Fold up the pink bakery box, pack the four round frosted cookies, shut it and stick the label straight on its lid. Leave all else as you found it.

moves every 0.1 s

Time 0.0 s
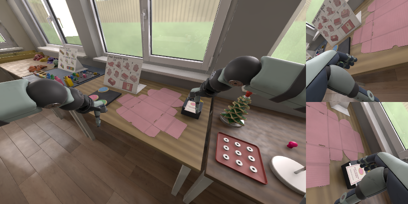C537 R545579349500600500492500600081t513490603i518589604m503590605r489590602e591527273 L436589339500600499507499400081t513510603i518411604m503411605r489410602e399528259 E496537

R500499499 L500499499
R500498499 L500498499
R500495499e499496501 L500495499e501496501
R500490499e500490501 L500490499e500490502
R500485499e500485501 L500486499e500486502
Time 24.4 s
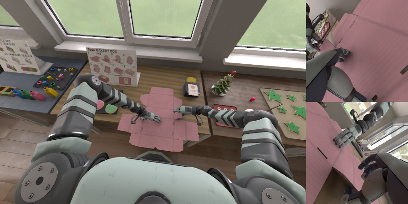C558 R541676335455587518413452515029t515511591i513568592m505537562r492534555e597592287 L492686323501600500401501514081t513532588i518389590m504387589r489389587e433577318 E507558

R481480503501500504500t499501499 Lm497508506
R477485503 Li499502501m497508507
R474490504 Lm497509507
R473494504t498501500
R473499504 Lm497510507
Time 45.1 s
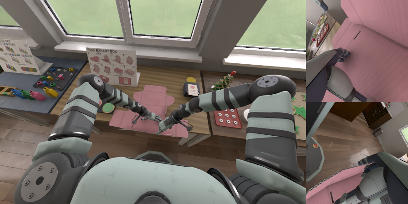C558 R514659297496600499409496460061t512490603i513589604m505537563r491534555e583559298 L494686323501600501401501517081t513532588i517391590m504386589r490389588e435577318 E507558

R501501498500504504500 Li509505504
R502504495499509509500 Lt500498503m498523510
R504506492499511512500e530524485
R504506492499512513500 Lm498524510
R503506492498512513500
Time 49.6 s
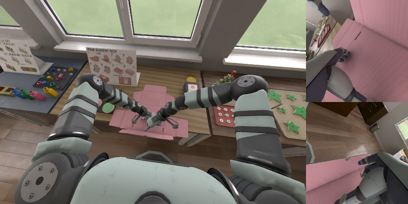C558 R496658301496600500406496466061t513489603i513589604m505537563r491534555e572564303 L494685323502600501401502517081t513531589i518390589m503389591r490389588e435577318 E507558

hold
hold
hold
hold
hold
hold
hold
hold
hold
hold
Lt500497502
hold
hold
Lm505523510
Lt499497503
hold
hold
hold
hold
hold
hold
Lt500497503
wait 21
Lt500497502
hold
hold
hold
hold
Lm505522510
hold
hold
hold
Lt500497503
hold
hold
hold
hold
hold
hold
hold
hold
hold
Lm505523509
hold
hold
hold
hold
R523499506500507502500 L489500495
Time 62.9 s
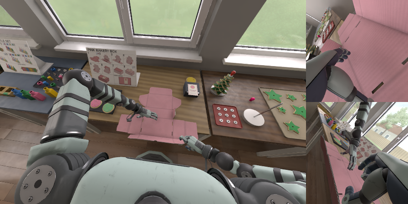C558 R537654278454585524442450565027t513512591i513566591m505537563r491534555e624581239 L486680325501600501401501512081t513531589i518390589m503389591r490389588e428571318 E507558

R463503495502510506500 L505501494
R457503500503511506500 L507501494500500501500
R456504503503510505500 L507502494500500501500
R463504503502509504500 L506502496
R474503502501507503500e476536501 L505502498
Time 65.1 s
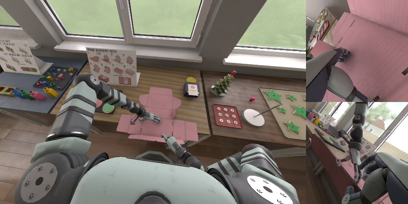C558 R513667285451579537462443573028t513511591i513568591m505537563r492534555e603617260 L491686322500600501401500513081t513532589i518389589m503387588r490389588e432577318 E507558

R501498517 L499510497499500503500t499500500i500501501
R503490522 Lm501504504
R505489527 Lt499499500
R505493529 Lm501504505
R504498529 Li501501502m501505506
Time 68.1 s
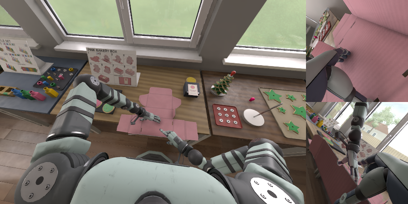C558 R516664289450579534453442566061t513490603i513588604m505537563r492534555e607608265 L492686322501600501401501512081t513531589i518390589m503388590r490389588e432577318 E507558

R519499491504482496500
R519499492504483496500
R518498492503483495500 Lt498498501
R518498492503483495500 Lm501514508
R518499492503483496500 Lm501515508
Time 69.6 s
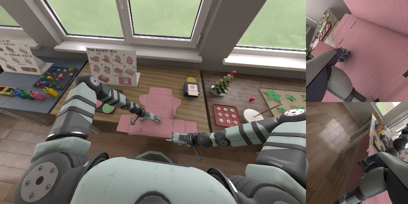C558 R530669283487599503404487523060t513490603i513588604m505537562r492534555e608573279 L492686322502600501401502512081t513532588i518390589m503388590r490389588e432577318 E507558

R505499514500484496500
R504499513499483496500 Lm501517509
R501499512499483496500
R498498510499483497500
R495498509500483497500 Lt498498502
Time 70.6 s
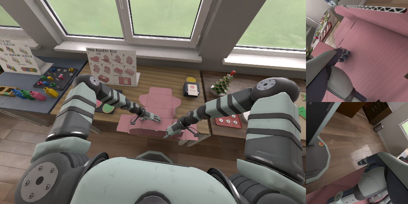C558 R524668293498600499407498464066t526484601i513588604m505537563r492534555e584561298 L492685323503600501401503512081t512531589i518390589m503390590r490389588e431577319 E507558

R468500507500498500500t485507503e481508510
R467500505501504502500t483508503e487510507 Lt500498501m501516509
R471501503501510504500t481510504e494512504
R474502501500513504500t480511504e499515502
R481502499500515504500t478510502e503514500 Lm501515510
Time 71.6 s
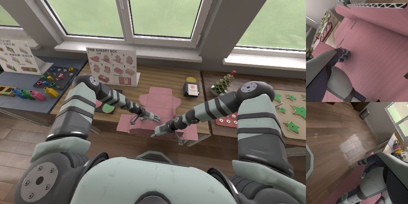C558 R507668292494600499401494487056t510494604i513588604m505537563r492534556e579568301 L492685323503600501401503512081t512531589i518390589m503390591r490389588e431577319 E507558

R510492509501486498500t487500498 Lt501500501
R512487509501485498500t488497497
R514477508501486498500t489493496 Lt501500501
R514468506501489498500t490490495 Lm501515508
R510476504501493499500t491488495
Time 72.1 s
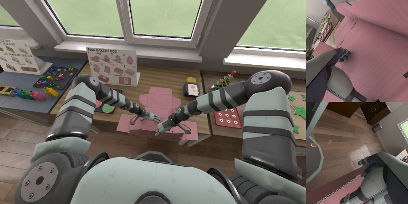C558 R513658295498600499407498464055t502495603i513588604m505537563r492534556e578555299 L492685322503600501401503513081t513531589i518390589m504391592r490389588e432577318 E507558

Rt507494500
R501499499t512498502
Lm500512506
Rt506501501
hold
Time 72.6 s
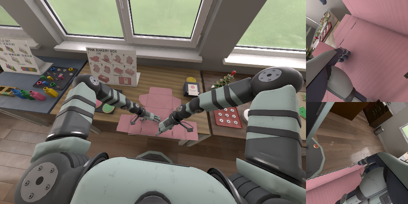C558 R514656294498600499408498462061t512489603i513588604m505537563r492534556e579552298 L492685322502600501401502513081t513531589i518390589m503391591r490389588e432577318 E507558

R501500500 Lt501500500
R501500501 Lm501511506
hold
hold
hold
R507501497500508502500 Lm500510507
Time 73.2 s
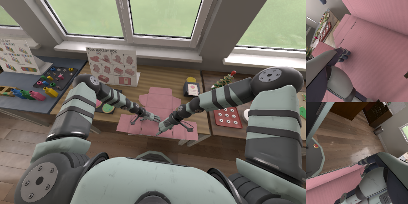C558 R514655295498600500407498463061t513489603i513588604m505537563r492534556e579552298 L492685322502600501401502513081t513531589i518390589m503391591r490389588e432577318 E507558

R513502494500516503500
R516502492500518504500
R516502492500518504500e533511483
R514502493500518504500e531512482 Lm501510507
R514502493500518503500e529513480
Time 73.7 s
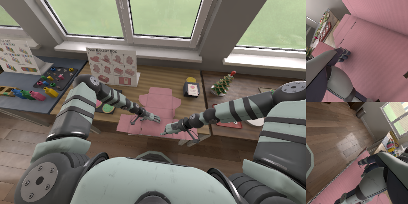C558 R521657291491600501400491497061t513489603i513588604m505537563r492534556e595557290 L492686322502600501401502513081t513531589i518390589m503390591r490389588e432577318 E507558

R514501493501518503500e528512478 Lm501509507
R515502493500518504500
R515502493500517504500
R514503493500517504500
R512512494501516503500
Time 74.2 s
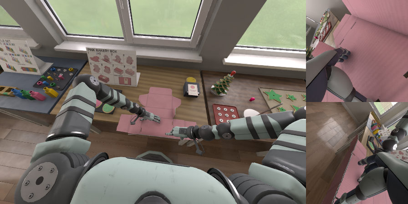C558 R529658288486599505406485530061t513489603i513588604m505537563r492534556e609564277 L492686322502600501401502513081t513531589i518390589m504390591r490389588e432577318 E507558

R511521495500513502500 Lm500508506
R507526497500508501500
R502525499500502501500
R499515501500493499500
R499504502499486497500
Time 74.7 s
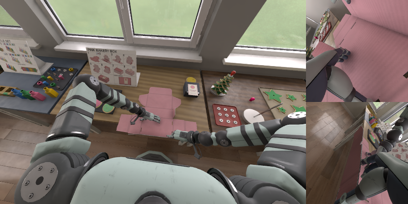C558 R531669287486599505407485532061t513489603i513588604m505537563r492534556e611575276 L491686322502600501401502513081t513531589i518390589m503390591r490389588e431577318 E507558

R500499504499484496500
R500498505499484496500 Lm500507506
R499498507499484496500
R496498508499484496500
R493498509500484496500t499500500i500501500
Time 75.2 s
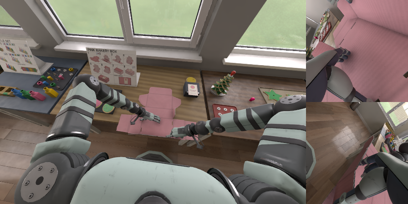C558 R530668290492600501400492503061t514489603i513588604m505537563r492534556e602566286 L491686322502600501401502513081t513531589i518390589m503390591r490389588e432577318 E507558

R490498508500484497500e479491518
R486498508500484497500t498501500e475494519
R483498508500485497500e472492520 Lt500500499
R487498506500490498500t498503501e480497513 Lm500506505
R495499502
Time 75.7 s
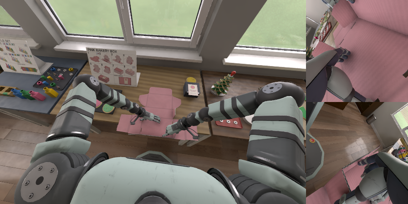C558 R525667294496600499402496479061t513489603i513588604m505537563r492534556e590563295 L492686322503600501401503513081t512531588i518390589m503389591r490389588e432577318 E507558

Lt501500500
Rt499502501 Lt502500500
hold
Lt502500501
hold
Rt500501500
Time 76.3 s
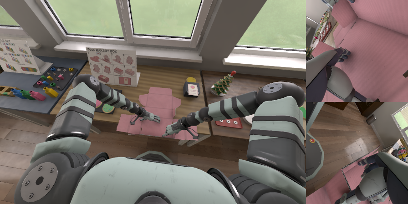C558 R524667294496600499402496479060t512490603i513588604m505537563r492534556e590563295 L491686322502600501401502513081t513531589i518390589m503390591r490389588e432577318 E507558

hold
Lm501506505
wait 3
Lt501500500
hold
Rt500500499
Lm500506506
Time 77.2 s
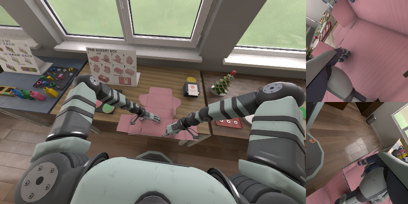C558 R524667294496600499402496479059t513491603i513588604m505537563r492534556e590563295 L491686322502600501401502513081t513531589i518390589m504389591r490389588e432577318 E507558

hold
R500499500499500502500t500501500
R501496501498499508500t500502501
R501494502497499515500t500503501 Lt501500501
R501493503496499518500t499503501 Lm500506505
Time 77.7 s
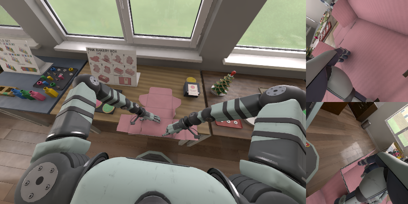C558 R524666294484599497404484479058t514491603i513588604m505537563r492534556e595565292 L492686322502600501401502513081t513531589i518390589m503389591r490389588e432577318 E507558

R501494502496497516500
R500497499498490508500
R499499497500485501500 Lt500499500
R498501496501483497500t498502500
R497502496502485494500
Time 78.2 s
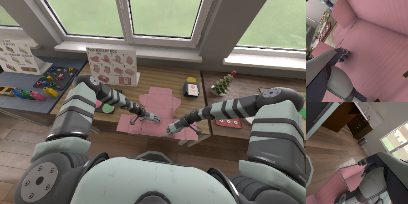C558 R524664293474596489412471461057t514492603i513588604m505537563r492534556e592566294 L491686322502600501401502513081t513531589i518390589m503389591r490389588e432577318 E507558

R496504496505491489500 Lt501500500
R495506497507497485500 Lt501500501
R494507498508500484500t498501500
R491507500508502486500
R485504505504506493500
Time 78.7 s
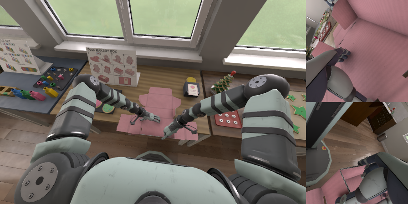C558 R521667292499600499411498453056t513494603i514588604m505537563r492534556e579560300 L491686322502600501401502512081t512531589i518390589m503389591r490389588e432577318 E507558

R478501508500509500500e494510504
R474500505499510503500i498502499 Lm501505505
R474500502500511503500
R476501498500513503500
R481501496499515503500
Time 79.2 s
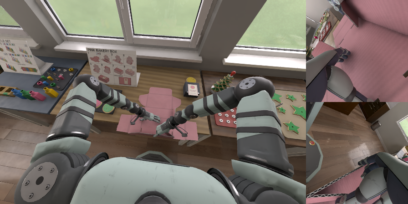C558 R509668294497600499404497472057t513493603i513588604m505537563r492534556e577565302 L491686322502600501401502512081t513531589i518390589m504389591r490389588e432577318 E507558

R486501495499516503500
R491501495500514503500
R496501497500508502500
R500500500500501500500t502501500i500502499
R504498502500493499500 Lt500499500
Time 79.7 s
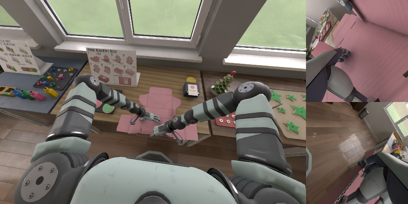C558 R504668292493600500401493490057t510493603i513588604m505537563r492534556e578569301 L491686322502600501401502512081t513531589i518390589m504389591r490389588e432577318 E507558

R508495504500487498500t504501500 Lm500505505
R512491505500486497500t503500500
R513484504500486497500t503500500
R514473503500488498500
R513468501500491499500t502499501i500503499e509471490 Lt501500500
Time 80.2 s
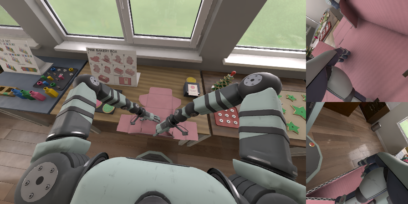C558 R510661294498600499406497466056t514494603i513587604m505537563r492534556e577558301 L492686322502600501401502512081t513531589i518390589m504389590r490389588e432577318 E507558

R508480500t499497500i500502499e507483493
R503494500500499500500t498496500e501495498
Re500500500
R500501500 Lm500506506
hold
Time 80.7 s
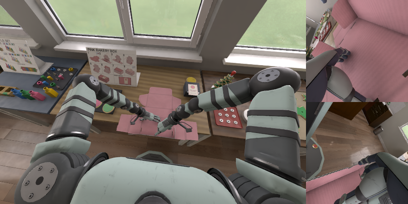C558 R512655294498600499407498462061t513489603i513589603m505537563r492534556e579553299 L492686322502600501401502513081t513531588i518390589m503389590r490389588e432577318 E507558

hold
Lt501500501
hold
hold
hold
Lt501500500
hold
Lm500507505
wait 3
R521501500499506503500t500504501i500496501
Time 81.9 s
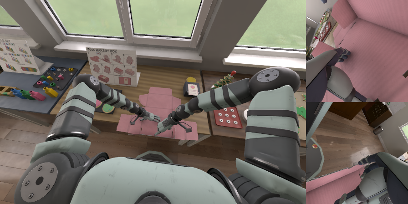C558 R512656294498600499407498462061t513489603i513589603m505537563r492534556e578553299 L492686322502600501401502513081t513531589i518390589m503389590r490389588e432577318 E507558

R542502501499513505500t500509501i500489499
R551502500499516507500t500511497i500487495
R551502500498516507500t500512491i500488490 Lt501500501
R549502500498515506500t500511488i500490489
R548503501498515506500t500509489i500496494
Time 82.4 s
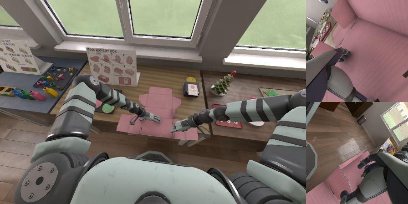C558 R536656295487599498402486489036t513506597i513571595m505537563r492534556e603555282 L491686322502600501401502513081t513532589i518390589m503390590r490389588e431577318 E507558

R548503501498516507500t500504494i500496496e537510455 Lt500500501m501506505
R549504500498515507500t500502499i500499500 Lt499500501
R547510499499512508500t500505500i501494498m500500498r500500499 Lt500499500
R544518498500509511500t499500500i500499500m500500499r500499500 Lt504500500
R540528497500505513500t500504499i501495499m500500499r500500499 Lt501499500m501506506
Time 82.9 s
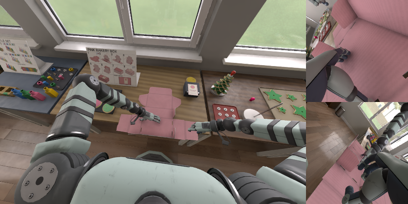C558 R561661295471596501405471514026t513512591i513565591m505537562r492534555e618564262 L491685322502600501401502512081t513532589i518390589m503389590r490389588e432577318 E507558

R534535497501501513500t500499499i500502500m500500501r500500501 Lt499499500
R524540498502500510500
R514542498502500507500i499503500
R505537498501500505500
R499528499
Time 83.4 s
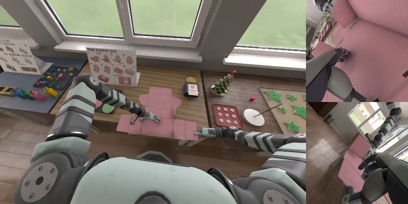C558 R572681294454589504412454514028t513511591i513567591m505537562r492534556e617587263 L491685322502600501401502512081t512531588i518390589m503389590r490389588e431577318 E507558

R488516501500500501500
R479504502t500501500i500499500 Lt500499501
R485492501500500501500t501505500i501495500
R497482500501500502500
R500477499501500503500i501495500
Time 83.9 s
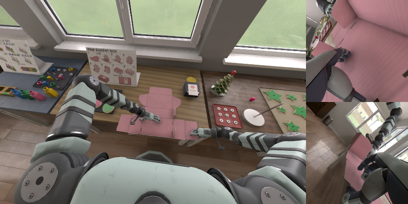C558 R566681295452588504413452513023t514514591i514564591m505537562r492534556e616588264 L491686322502600501401502512081t512531588i518390589m503389590r490389588e432577318 E507558

R496477499500500503500t500503500i500495500 Lt501499501
R491478501500500503500t500498500i500499500r500500499
R488480501500500504500t500503499i500496499m500500498r500500498e504491494
R488486501501500504500t500508498i501492497m500500497r500500497e502498495
R488492502501500504500t501514497i502488495e500502499
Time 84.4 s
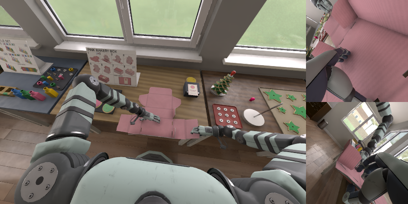C558 R562671295446584505417446513017t513517590i514557590m505537561r492534554e618582261 L491686322502600501401502512081t513531588i518390589m504389591r490389588e431577318 E507558

R492497502t501510498i501492497m500500497r500500498
Rt501499501i499506503m500500502r500500502
Rt500495501
Rt500493502i500500503m500500503 Lt500499502
Ri500496501
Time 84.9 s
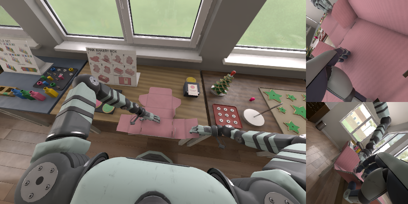C558 R560670296445583505418444513015t514519590i514557591m505537562r492534555e618583262 L491686322502600501401502512081t513531589i518390589m504389591r490389588e431577318 E507558

Rt500499501m500500501
Ri501495500
Ri501495500
Ri501495500 Lm500507506
Ri500495500
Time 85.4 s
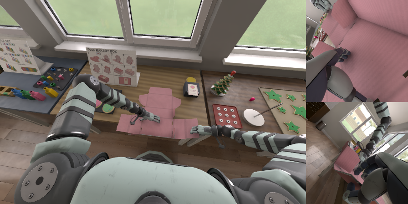C558 R560670296445583505418444513012t514518591i516548592m505537562r492534555e618583262 L491686322502600501401502512081t513531589i518390589m504389591r490389588e431577318 E507558

Ri500495500
Ri501495500 Lt501500500
Rt500504499i500498498m500500499
Rt500509497i501495495m500500498r500500498
Rt501514495i502491492m500500497
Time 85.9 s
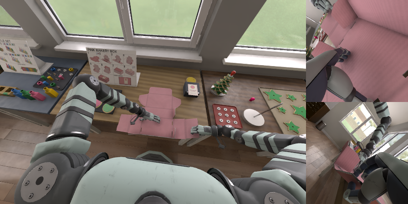C558 R560670296445583505418444513005t514521590i516542590m505537561r492534555e618583262 L491686322502600501401502512081t513531589i518390589m503389591r490389588e431577318 E507558

Rt501512496m500500497r500500497
Rt501511497i501491496m500500497
R498493500499500498500t501511496i502490496m500500497r500500498
R497480500499500494500t501512495i502489494r500500498
R492471501499500490500t502515493i503487491m500500497r500500498
